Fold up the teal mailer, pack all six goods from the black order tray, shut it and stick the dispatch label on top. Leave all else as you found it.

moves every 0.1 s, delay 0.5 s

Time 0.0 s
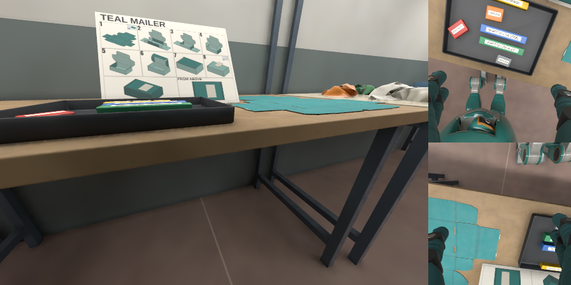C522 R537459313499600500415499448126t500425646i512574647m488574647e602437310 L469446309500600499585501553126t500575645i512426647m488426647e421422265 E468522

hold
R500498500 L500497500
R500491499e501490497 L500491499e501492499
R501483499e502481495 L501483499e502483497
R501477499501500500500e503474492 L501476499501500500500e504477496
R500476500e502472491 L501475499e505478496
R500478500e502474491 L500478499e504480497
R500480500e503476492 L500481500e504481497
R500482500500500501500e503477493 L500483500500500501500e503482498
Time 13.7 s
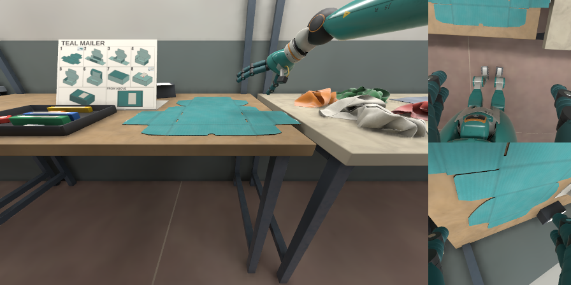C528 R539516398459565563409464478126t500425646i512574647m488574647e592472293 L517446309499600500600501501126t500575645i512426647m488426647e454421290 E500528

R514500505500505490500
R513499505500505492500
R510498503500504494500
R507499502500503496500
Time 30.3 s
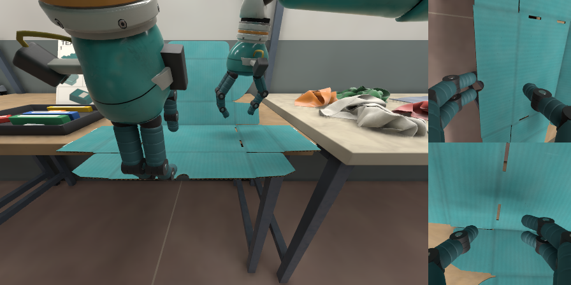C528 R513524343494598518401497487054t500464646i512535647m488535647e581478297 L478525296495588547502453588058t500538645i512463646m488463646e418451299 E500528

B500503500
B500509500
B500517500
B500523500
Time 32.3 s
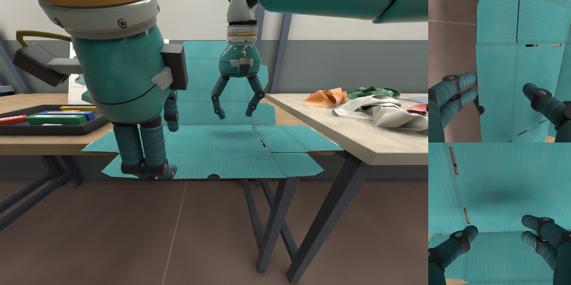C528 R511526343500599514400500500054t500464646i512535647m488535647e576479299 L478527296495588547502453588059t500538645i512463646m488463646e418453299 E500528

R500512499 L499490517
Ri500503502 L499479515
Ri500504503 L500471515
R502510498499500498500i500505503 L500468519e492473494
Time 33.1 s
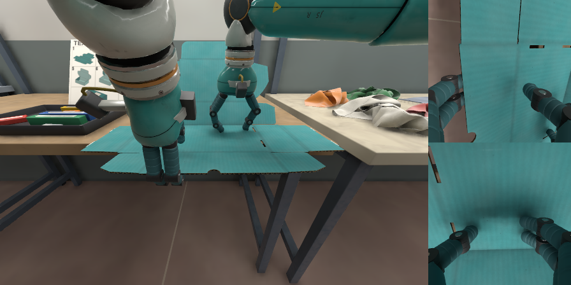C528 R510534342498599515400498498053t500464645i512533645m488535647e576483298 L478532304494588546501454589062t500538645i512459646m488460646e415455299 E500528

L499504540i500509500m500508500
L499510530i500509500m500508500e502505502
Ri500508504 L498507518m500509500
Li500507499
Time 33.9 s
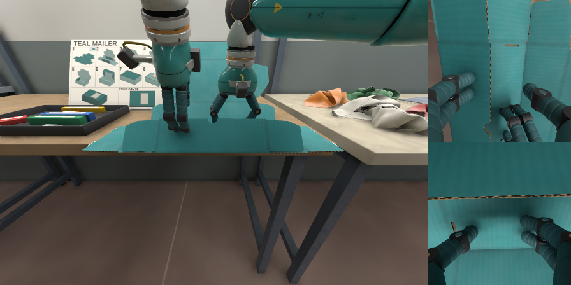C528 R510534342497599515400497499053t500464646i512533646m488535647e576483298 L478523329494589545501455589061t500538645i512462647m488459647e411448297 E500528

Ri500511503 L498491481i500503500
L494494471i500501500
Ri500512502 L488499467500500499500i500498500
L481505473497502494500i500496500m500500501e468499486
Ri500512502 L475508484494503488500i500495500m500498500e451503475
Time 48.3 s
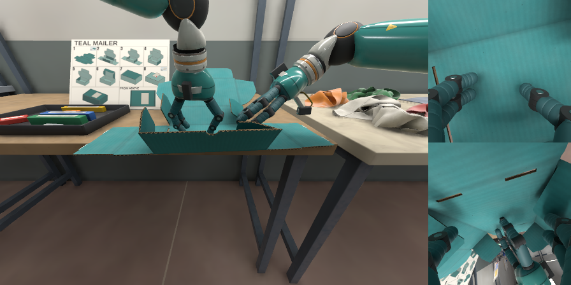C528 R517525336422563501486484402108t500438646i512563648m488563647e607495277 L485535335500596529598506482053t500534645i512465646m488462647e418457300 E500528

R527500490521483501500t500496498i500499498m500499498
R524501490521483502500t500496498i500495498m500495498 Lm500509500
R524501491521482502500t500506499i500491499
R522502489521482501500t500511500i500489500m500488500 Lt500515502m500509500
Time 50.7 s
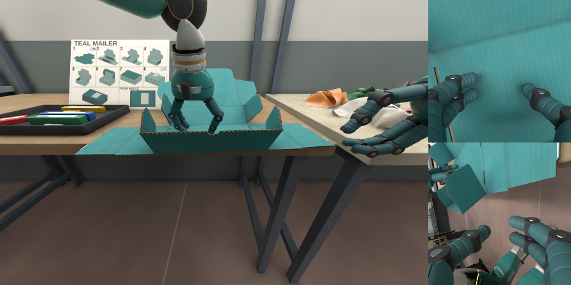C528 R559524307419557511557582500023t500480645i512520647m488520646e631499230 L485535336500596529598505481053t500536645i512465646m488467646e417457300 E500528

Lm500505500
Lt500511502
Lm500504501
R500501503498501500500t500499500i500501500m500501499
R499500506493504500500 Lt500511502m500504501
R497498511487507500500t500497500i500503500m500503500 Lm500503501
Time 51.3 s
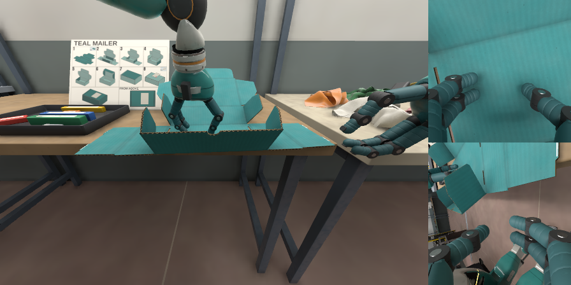C528 R559525306419557511557582500025t500478646i512520646m488521647e631499230 L485535336500596529598505481053t500536645i512465646m488467646e417457300 E500528

R496497515482511499500
R496497517479513499500t500496500i500504500m500504500 Lm500503501
R496497517478514499500
R495497517478514499500t500496500i500504500m500504500 Lm500502501
R495497518478513499500
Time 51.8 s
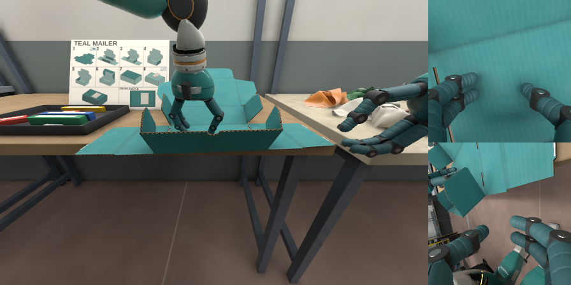C528 R559524308419558510557582492026t500478646i512521646m488521646e631498232 L485535336500596529598505481053t500535645i512465646m488466646e417457300 E500528

R495496518477514500500t500496500i500504500m500504500
R495496518477514500500 Lm500501501
R495497517478514499500t500496500i500504500m500504500 Lt500511501
R494497518478514499500
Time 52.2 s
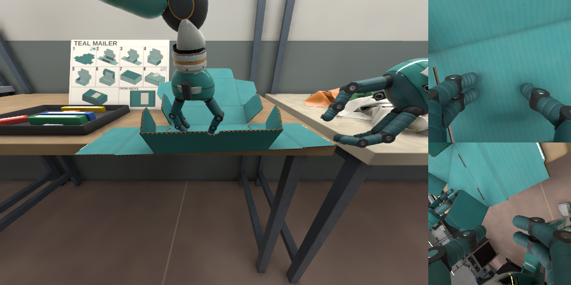C528 R556522314421561507553573456034t500474646i512525646m488525646e631494241 L485535335500596529598505481052t500535645i512465647m488466646e417457300 E500528

R493498519478514499500t500496500i500505500m500504500
R491500523478514499500 Lm500500501
R487502527478515499500t500496500i500504500m500504500
R483505531480515499500
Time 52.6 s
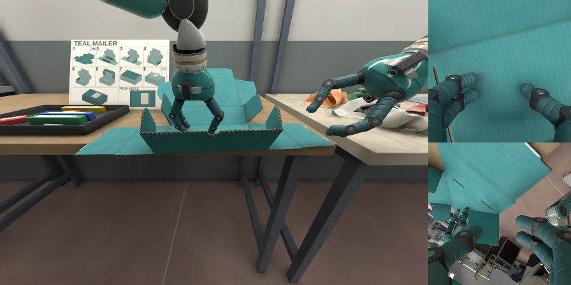C528 R554520322422563500539548421043t500469646i512529647m488529647e627491253 L485535335500596529598505481052t500535645i512465646m488466646e417457300 E500528

R480508534481515498500t500496500i500503500m500504500 Lt500512502
R479509536483515498500i500503500 Lm500500501
R477508534484514499500t500497500i500503500m500503500
R474505526486512499500
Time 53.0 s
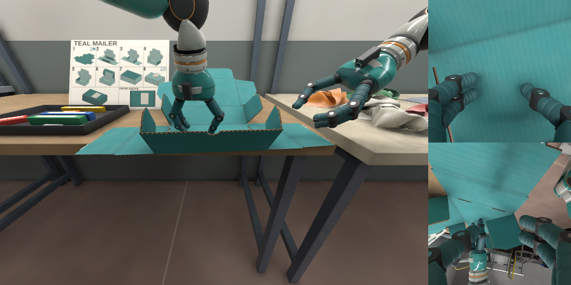C528 R549519331422563495520518404050t500466646i512533647m488533647e621490265 L485535335500596529598506481052t500535645i512465646m488466646e417457300 E500528

R470500516490509499500m500502500 Lm500499501
R466496504495505499500i500501500
R463497497
R462505498 Lm500499502
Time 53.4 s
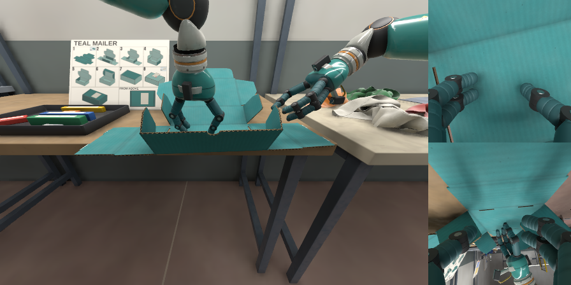C528 R540522346422563495499490401057t500462646i512536647m488536647e608491278 L485535335500596529598506481052t500535645i512465646m488466646e417457300 E500528

R464512503 Lt500513502
R473516508
R487513508
R505499500
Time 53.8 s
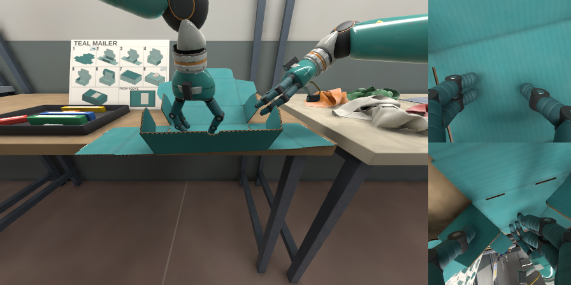C528 R525521348423563495490480402060t500461646i512537646m488538647e601491284 L485535335500596529598505481052t500534645i512465646m488465646e417457300 E500528

R521487495 Lm500498502
R535487496
R540493502498502500500t500502500i500499500m500499500
R539498510495506501500t500506499i500496500m500496500 Lm500497501
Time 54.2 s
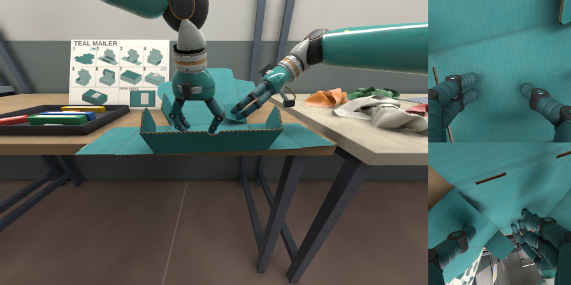C528 R513526350423563495491480402060t500461646i512538646m488538647e595493287 L485535335500596529598506481052t500535645i512465646m488466646e417457300 E500528

R533503517491511502500t500512498i500491499m500491499
R523504522487516502500t500503500i500496500m500496500
R516503525484520502500t500507499i500494499m500494499
R513502525483522502500t500499501i500500501m500500501 Lt500514502
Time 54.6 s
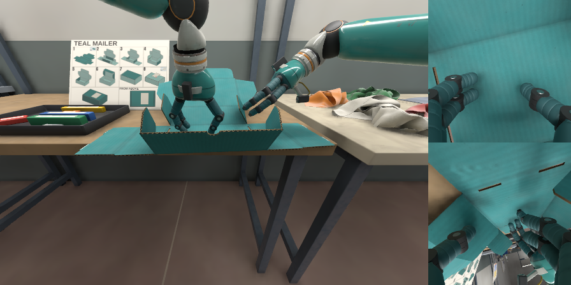C528 R524522348423563495490480402060t500461646i512538646m488538647e600491285 L485535336500596529598506481052t500535645i512465646m488466647e417457300 E500528

R511503525482523502500t500501500i500499500m500499500 Lm500497502
R508502527483522502500t500509498i500493499m500493499
R504502530483522502500t500501500i500497500m500497500
R498502534483522502500t500508499i500494499m500494499 Lt500514501
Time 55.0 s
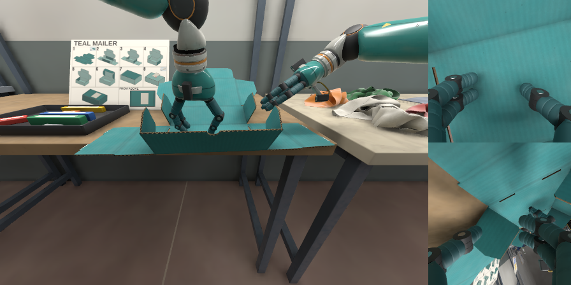C528 R537522357420560502469462413046t500469645i512532646m488532646e602489284 L485535335500596529598505481052t500534645i512465646m488465646e417457300 E500528

R492502536484522501500t500496502i500501501m500501501
R486501533485520501500t500497501 Lm500496501
R479500526488516501500 Lt500514501
R470501514494509500500
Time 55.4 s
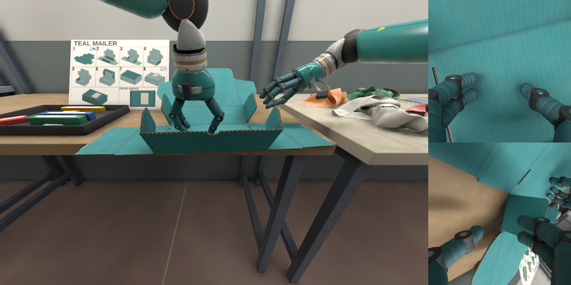C528 R541522369420559513446440441036t500474644i512527646m488527646e598487288 L485535335500596529598505481052t500534645i512465646m488465647e417457300 E500528

R465500502500501500500 Lm500496502
R470497494505494499500
R479494490509489499500
R491491486513484498500 Lm500495502
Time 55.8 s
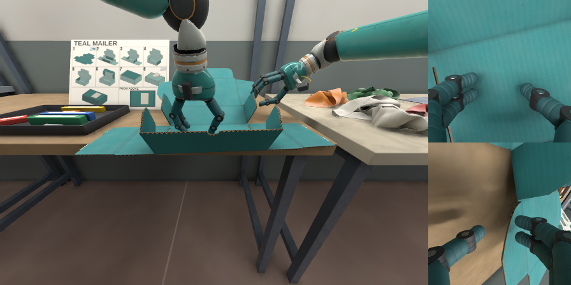C528 R534522382424561521435428473039t500472645i512527647m488528647e585483295 L485535335500596529598506481053t500535645i512465646m488465646e418457300 E500528

R500489483516480498500 Lt500514502
R504489481517478499500
R504490480517477499500
R504493480517477499500
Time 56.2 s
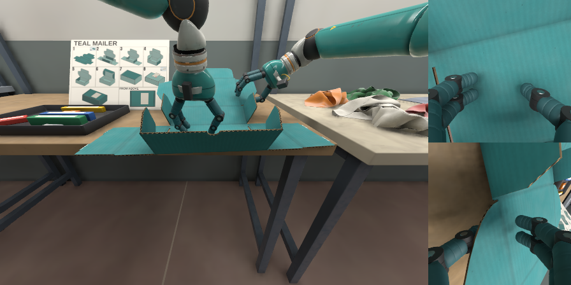C528 R522520380423561520436431465040t500471645i512528647m488528647e583484296 L485535335500596529598506482053t500535645i512465646m488465646e418457300 E500528

R509495484514481500500 Lm500495502
R525499494
R538503503500500500500
R537505507497504500500 Lm500494502
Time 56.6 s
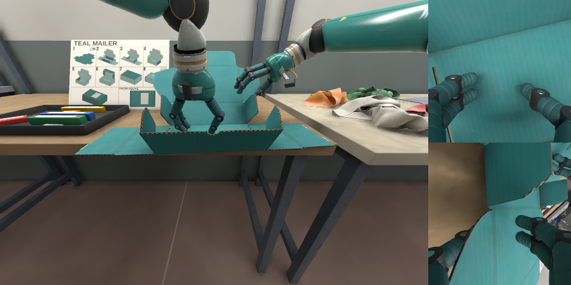C528 R522515372420559512448444435040t500471645i512528647m488528647e588484294 L485535335500596529598506482053t500535645i512465646m488465646e418457300 E500528

R526504507496504500500
R513503505497503500500
hold
hold
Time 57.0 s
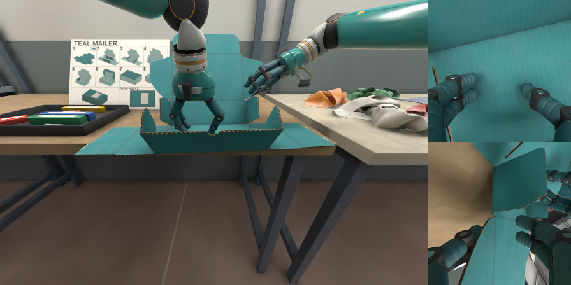C528 R532513367419558506462457418040t500471645i512528647m488528647e594484291 L485535335500596529598505481053t500535645i512465646m488465646e417457300 E500528

Lm500494502
R502503501501498499500
R508508497503494496500
R514513493506489493500
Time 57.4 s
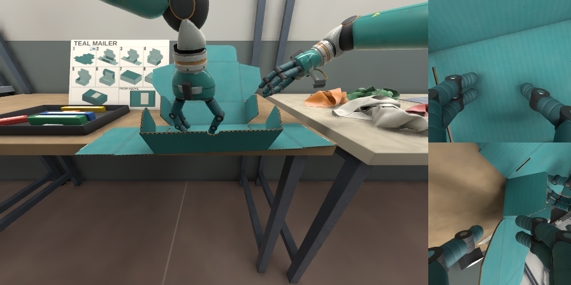C528 R539514368419558507459454421040t500471645i512528647m488528647e595483290 L485535335500596529598505482053t500535645i512465646m488465647e417457300 E500528

R521518491509485490500
R524522489511482489500
R524523488511482489500 Lt500513501m500493502
R520523487509484490500
R513522489506490494500
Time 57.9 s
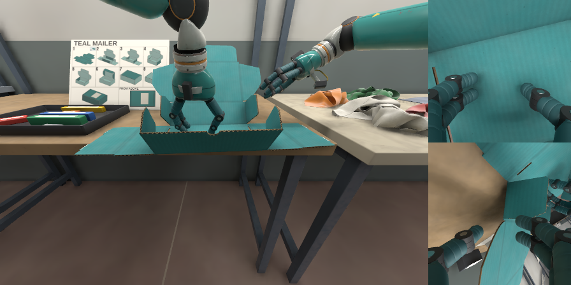C528 R540516367421560506461457419040t500471645i512528647m488528647e595483290 L485535335500596529598505482053t500535645i512465646m488465647e418457300 E500528

R507522490503495497500
R504520489
R502516488
R501508488500500500500
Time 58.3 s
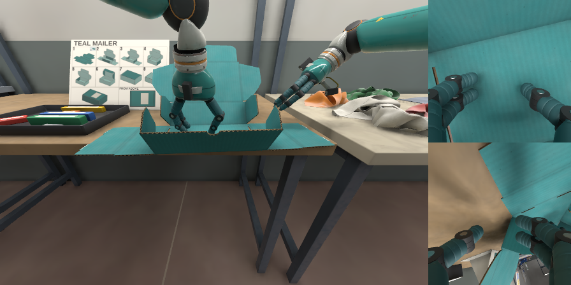C528 R550524362431572498478476406040t500471645i512528647m488528647e598482289 L485535335500596529598505482053t500535645i512465646m488465647e418457300 E500528

R502508486
R502508485i500506502 Lt500512502
R502507485i500509503
R502502486i500511503
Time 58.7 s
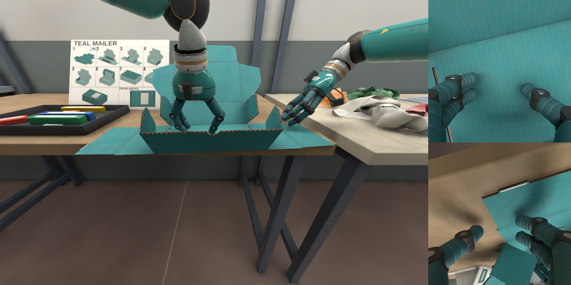C528 R554533356435576496486484402039t500471645i512527646m488528647e603486284 L485535335500596529598506482054t500535645i512465646m488465647e418457300 E500528

R502497489t500504500i500510503e508501492
R501488494t500504499i500500501m500498499
R499482497500498501500t500512498i500490498m500493499 Lt500511501
R499487495504494502500t500521494i500481495m500486496 Lm500494501
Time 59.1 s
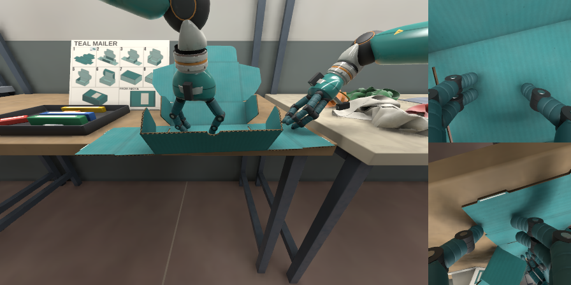C528 R554533350436576497486485402038t500470645i512522645m488528647e609486279 L486535335500596529598506482054t500536645i512465646m488465647e418458300 E500528

R499492491509490504500t500523494i500483495m500487497 Lt500510501
R499494488513486505500t500502500i500504501m500504501
R500493488516483506500t500493504i500509503m500508503 Lt500504501i500501500m500499501
R500493487517481507500t500491504i500510503 Lt500497500i500504500m500504500
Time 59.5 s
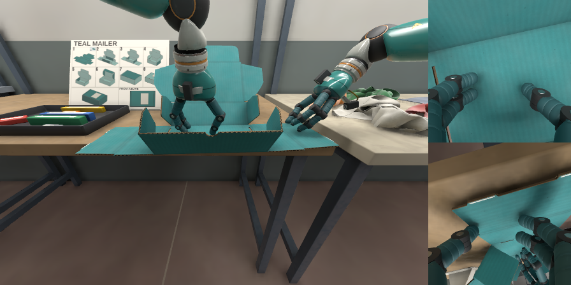C528 R555531347436577497486484402048t500465646i512532648m488528647e612486277 L486535335500596529598505481055t500536645i512465646m488464647e417457300 E500528

R500494486517481507500t500498501i500503501m500502501 Lt500492499i500507499m500507499
R499494487517481506500 Lt500492499
R499494486518481506500t500502500i500499500 Li500503500m500507500
R500496485518483506500t500505499i500496499m500497499 Lt500496500i500499500m500506500
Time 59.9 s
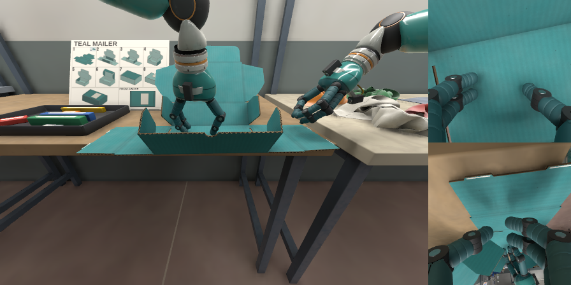C528 R554525342433574498504501400021t500480643i512518645m488519645e617486272 L486535335501596529598505481056t500537645i512465646m488464646e417458300 E500528

R501498483519483505500t500501500i500499500m500499500 Lt500497501i500497501m500505501
R502501481520484503500i500499500m500499500 Lt500498501i500496500m500504501
R503503479521485503500i500499500m500499500 Lt500499501
R503505478522487503500i500499500m500499500
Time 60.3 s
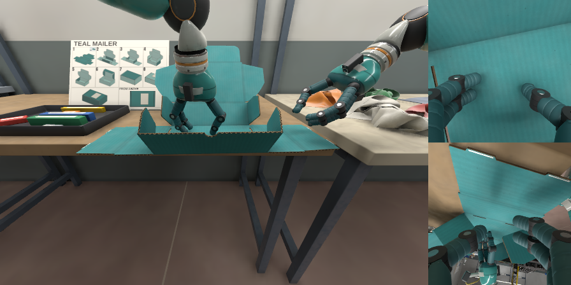C528 R554522336427569497528525407032t500475645i512524647m488524647e620487267 L486535335501596529598505481052t500536645i512470646m488463646e418458300 E500528

R503506477523487502500t500501500 Lt500500501i500498500m500503501
R504506477522487502500t500504499i500497499m500497499 Lt500499501
R504506477522487502500t500501500i500499500m500499500 Li500500501m500504501
R503506478522487502500t500504499i500496499m500496499 Lt500498500i500501500
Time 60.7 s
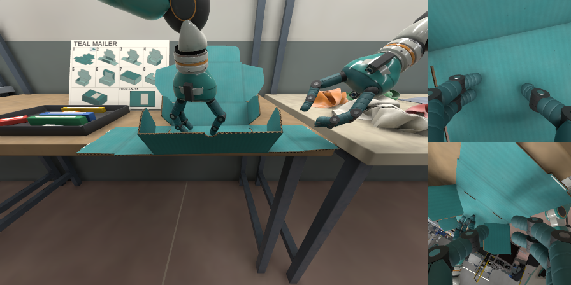C528 R555521327424565499548556432028t500477645i512523647m488523646e626489256 L486535335501596529598505481053t500536645i512468646m488463646e418458300 E500528

R503506480520488502500t500499501i500500501m500500501e504512472 Lt500497500m500505501
R503505485515491502500
R502504490510494501500 Lm500504501
R500502497505497501500 Lt500498501
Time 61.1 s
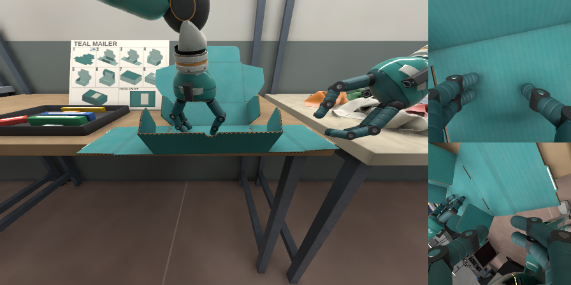C528 R556523317422562505556574461027t500478645i512521646m488522646e630490246 L486535335501596529598505481054t500536645i512466646m488463646e418458300 E500528

hold
R500501502
hold
R500505502500499500500 Li500499500
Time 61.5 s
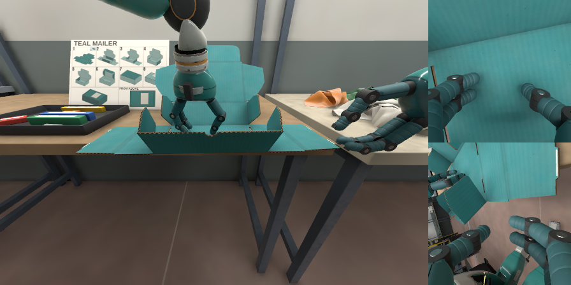C528 R558524308419558510558582497025t500479646i512520647m488521647e633494232 L486535335501596529598505481054t500536644i512467646m488463646e418458300 E500528

R500516503 Lt500499501
R501525504500499500500 Lm500503501
R501529507499498500500
R500526511 Lm500504501
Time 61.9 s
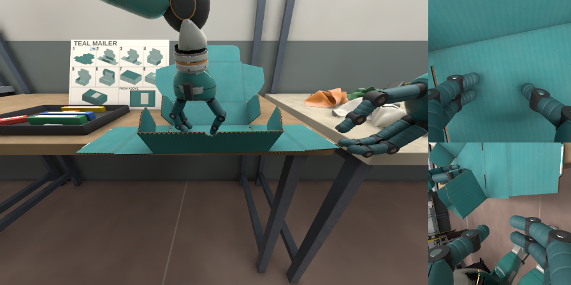C528 R558525307418557511557582500025t500478646i512521647m488521647e633495232 L486535335501596529598505481053t500536645i512467646m488463646e418458300 E500528

R499516518500499499500
R500503523t500502499i500498499m500498499
R502491520t500505499i500495499m500496499
R503481514500501500500t500504500i500496500m500496500
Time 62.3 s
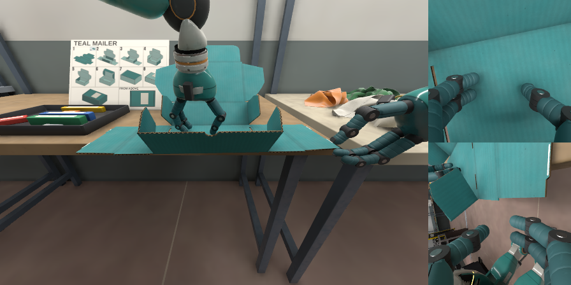C528 R558534309418557509557582501025t500478646i512521647m488521647e630500233 L486535335501596529598505481054t500536645i512467646m488463646e417458300 E500528

R503470511501502500500t500507498i500494499m500494499
R500462511501503500500t500513494i500489496m500490496
R491458515502504500500t500516492i500487494m500488495
R481459519503504501500t500510496i500490496m500492497
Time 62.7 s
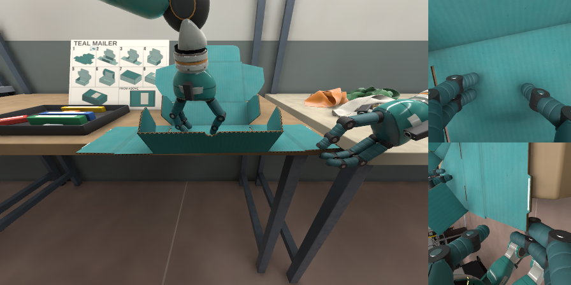C528 R558536316418557508557582502022t500480645i512519646m488520646e627502240 L486535335501596529598505481054t500536645i512467646m488463646e417458300 E500528

R473462522503505502500t500491505i500505503m500505503
R468468524504505503500t500488506i500507504m500506504
R462474524504506504500t500488506i500508504m500506504 Lm500503501
R458480525504506505500t500495502i500503501m500504502 Lm500502501
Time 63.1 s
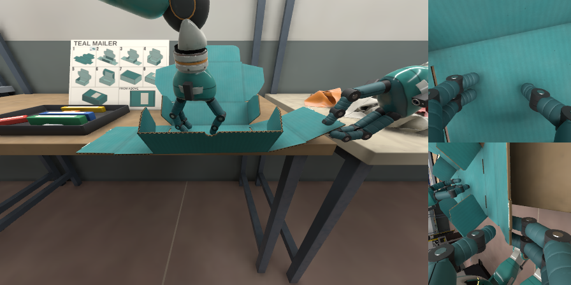C528 R558522320419557512557582501006t500490642i512513645m488512644e629497243 L486535335501596529598505481054t500536645i512467646m488463646e417458300 E500528

R457488527504506506500t500500499m500501501 Li500499500
R457496528503506507500t500502499i500499499 Lt500500501
R456503524503506507500t500503499m500498499
R457508518503505507500t500504499m500495498
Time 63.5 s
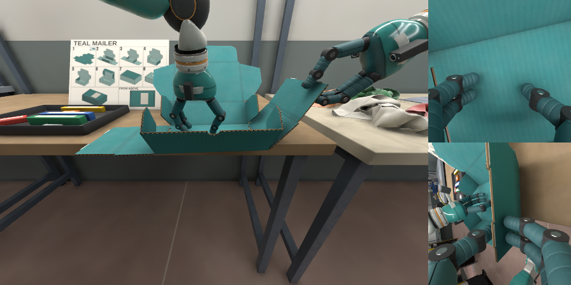C528 R546506329418554520555584502014t500485645i512515647m488516647e627493251 L486535336501596529598505482053t500536645i512467646m488464646e418458300 E500528

R465510513502504506500t500506498m500492498
R475510509501503505500t500509497i500498499m500492497 Lt500501500
R488506504t500502499i500499500m500496499
R497503501500501501500i500500501
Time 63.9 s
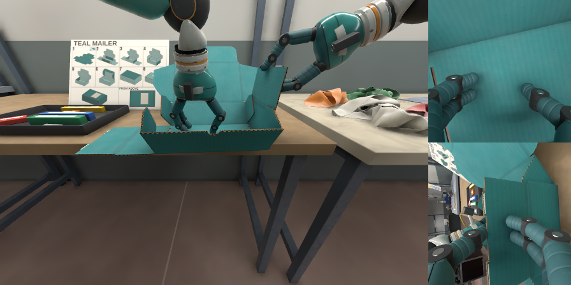C528 R527501340416545529547588501022t500479647i512516647m488522649e619497263 L486535336501596529598505482054t500535645i512466646m488463646e418458300 E500528

Ri500501500 Lt500499500m500503501
Lt500496501i500502500m500504501
R504501502500500499500m500501501 Li500503500m500505501
R516497502499498497500
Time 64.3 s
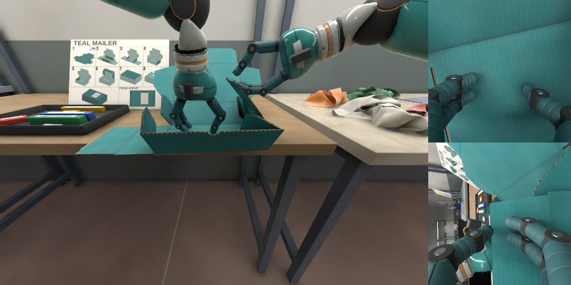C528 R514504344414538534541591501014t500484645i512515646m488515646e610503269 L486535336501596529598505482054t500536645i512466646m488464646e418458300 E500528

R530495503498497494500 Lt500497500i500501500m500504500
R543495504497495492500m500503501 Lt500498500i500499500
R550498504497494491500m500503501 Lt500499500m500503501
R552504503497495492500m500501500 Li500498500
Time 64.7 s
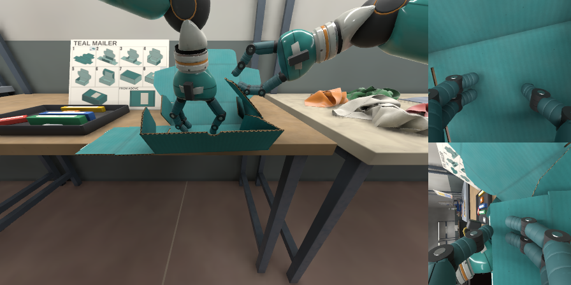C528 R515504344414538535541591501014t500483645i512515646m488514646e610503269 L486535336501596529598505482053t500535645i512467646m488464646e418458300 E500528

R552507499497495494500 Lt500500501
R551503492497497495500
R547497485496500496500t500499501 L496510498
R537494480489504495500 L496498498
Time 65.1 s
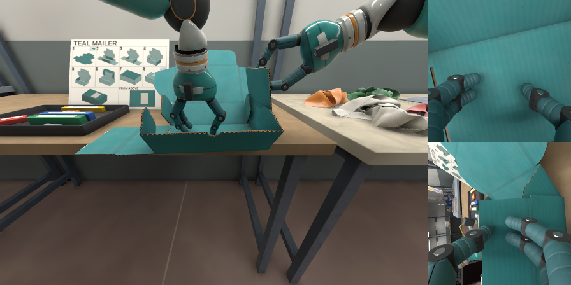C528 R529502345416547529549587501015t500483645i512516646m488515647e615498268 L486535336501596529598505482053t500535645i512468646m488463645e418458300 E500528

R524493479482507494500t500498500i500502500m500502500 L495481498
R511493481478510494500 L496459500t500500501i500498500m500499500
R502494483476511494500t500498500i500503501m500503500 L495449500499497500500t500501500m500499500
R498495485475511493500 L491451499497492498500e492473493
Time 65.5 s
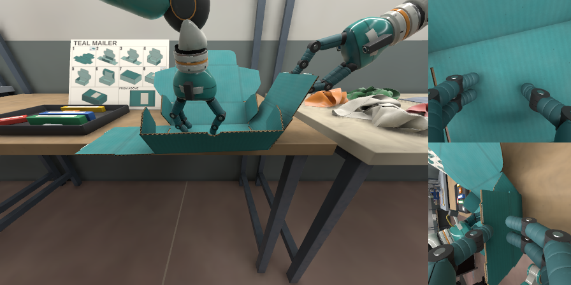C528 R552503342419555523556583501015t500483645i512516646m488516647e622491262 L486535336501596529598505482054t500536645i512467646m488464646e418458300 E500528

R498496487475511493500t500498500i500503500m500502500 L486460500495486496500t500500499i500500501e487477491
R498496486475511493500t500498500i500502500 L482475499494480494500t500499500
R499496486476511493500t500497500i500502500m500502500 L480488498493476493500i500501500m500501500
R498497486476511493500m500502500 L478494498492474493500t500495499i500503499m500504499
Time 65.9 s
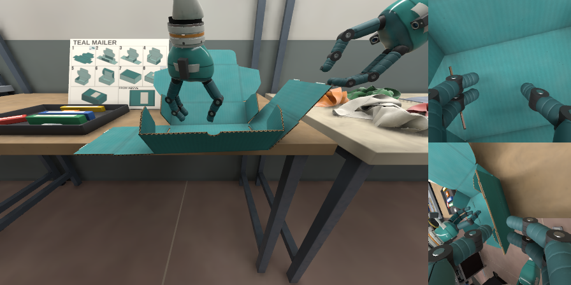C528 R561500333426566515561574472018t500482645i512517646m488517647e628481256 L484523335500596528598505482053t500536646i512466646m488466647e416452298 E500528

R498497486476511494500t500497500i500503500m500503500 L478493499492474493500t500499500i500501500m500501500
R497497485476512493500i500502500 L478494498492474492500
R492497484478513492500t500497500i500503500m500503500 L478495498492475492500
R479499481485517490500 L476496499490476490500t500501500
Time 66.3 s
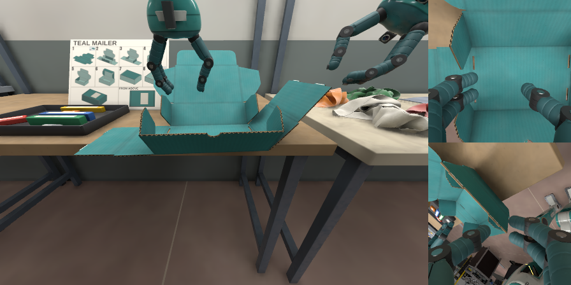C528 R560499326435576499560551438023t500479646i512520647m488519647e627474260 L478508334501598521600498506054t500536645i512465647m488465647e410443295 E500528

R466502479495520488500t500497500i500503500m500503500 L475499500489478489500t500506500i500495500m500494500e476504486
R457503480505520487500 L474502500488480487500t500507500i500494500e477506486
R452504481511520486500t500497500i500503500m500503500 L472505500486482485500t500505500e475510484
R450505482513520486500t500498500 L472507502485483483500t500508500i500492500m500492500
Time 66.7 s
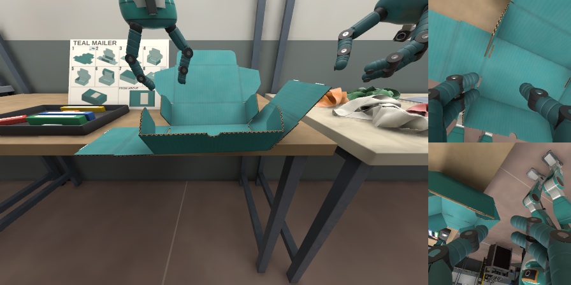C528 R559497319441579482550518415028t500476646i512522647m488522647e625470264 L469505333506599511589490545051t500534645i512466647m488467646e402444291 E500528

R449506482513519486500t500497500i500503500m500503500 L472509502485484483500t500505500i500495500m500495500
R449507484512517487500t500498500 L472509502485484483500t500511500i500489500m500489500
R448510487511515488500t500497500i500504500m500504500 L472509501485484483500t500504500i500495500m500495500
R448515490509510488500m500503500 L471510502485485482500t500511500i500489500m500489500
